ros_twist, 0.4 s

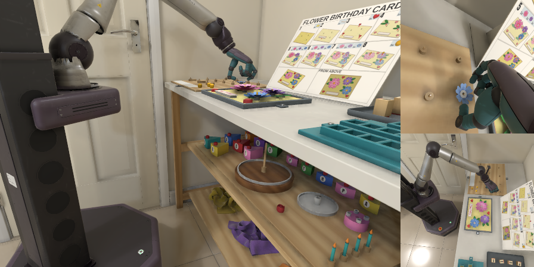R 573 -332 808, 0 0 -100, 43 -90 0, 28, tips 16 17 106, 16 77 108, 6 44 75, -10 40 66, -22 39 59. Base. Camera -352 -697 901, 81 50 -31, 52 -85 0

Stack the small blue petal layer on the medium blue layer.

twist: {linear: {x: -0.001, y: 0.001, z: -0.012}, angular: {x: 0.00, y: 0.00, z: 0.00}}
gripper: {position: 0.028}
thumb: {thumb_x: 0.000, thumb_y: 0.000, thumb_z: 0.000}
index: {index_x: 0.000, index_y: 0.000, index_z: 0.000}
middle: {middle_x: 0.000, middle_y: 0.000, middle_z: 0.000}
ring: {ring_x: 0.000, ring_y: 0.000, ring_z: 0.000}
little: {little_x: 0.000, little_y: 0.000, little_z: 0.000}
cmd_vel: {linear: {x: 0.000, y: 0.000}, angular: {z: 0.000}}
